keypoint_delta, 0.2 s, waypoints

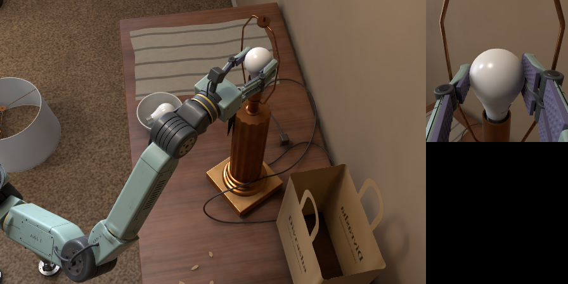R 95 782 682, 68 -1 73, 73 0 -68, 55. Camera 1338, 0 85 53, 100 0 0

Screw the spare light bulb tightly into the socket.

R493501507522502486504502488
